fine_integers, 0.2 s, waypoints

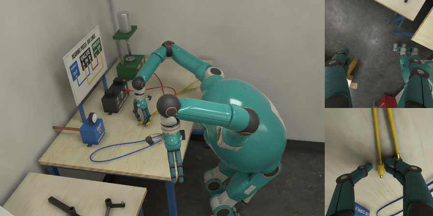R 470 -238 837, 6 7 -100, -69 72 1, 29, tips 0 -23 145, 12 22 146, -12 23 147. L 346 516 1185, 0 0 -100, 0 -100 0, 126, tips 0 75 145, 12 -74 147, -12 -74 147. Base. Camera 386 1360 1989, -2 -83 -56, -99 9 -10
47000,-23797,83729,-11391,28433,671,2853,0,-2328,14531,1151,2198,14611,-1152,2272,14650,34558,51572,118528,31415,2,4,12610,0,7514,14544,1151,-7408,14653,-1151,-7408,14653,0,0,0

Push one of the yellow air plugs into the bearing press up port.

46747,-23640,83629,-11386,28419,632,2085,0,-1917,14529,1152,1866,14613,-1151,1848,14650,34586,51568,118533,31415,4,6,12610,0,7514,14544,1151,-7408,14653,-1152,-7408,14653,19,-9,4
